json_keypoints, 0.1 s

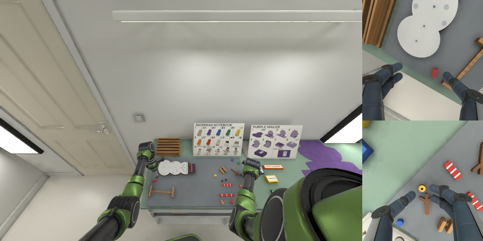R 431 -572 912, 0 0 -100, -62 79 1, 27, tips 0 -23 146, 12 22 147, -12 22 146. L 571 72 964, 15 -4 -99, -97 -19 -14, 81, tips 0 50 145, 12 -48 147, -12 -48 147. Base. Camera 116 -19 1849, 72 -16 -68, -21 -98 0
{"right": {"points": [431.4, -572.1, 1032.1, 445.5, -590.3, 912.0, 416.4, -552.9, 912.2], "thumb": [0.0, -22.6, 145.5], "index": [11.5, 21.8, 146.8], "middle": [-11.5, 21.9, 146.4]}, "left": {"points": [553.4, 76.3, 1082.9, 522.3, 62.2, 957.3, 620.3, 81.2, 971.4], "thumb": [0.0, 49.6, 145.4], "index": [11.5, -48.3, 146.7], "middle": [-11.5, -48.4, 147.0]}, "base": [0.0, 0.0, 0.000]}

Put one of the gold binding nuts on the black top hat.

{"right": {"points": [432.1, -575.1, 1013.3, 447.2, -593.8, 893.3, 418.0, -555.7, 893.3], "thumb": [0.0, -22.6, 145.3], "index": [11.5, 22.5, 146.2], "middle": [-11.5, 22.3, 146.5]}, "left": {"points": [553.4, 76.4, 1082.8, 522.4, 62.2, 957.2, 620.4, 81.2, 971.3], "thumb": [0.0, 50.0, 145.3], "index": [11.5, -48.1, 146.7], "middle": [-11.5, -48.2, 147.0]}, "base": [0.1, 0.0, 0.000]}
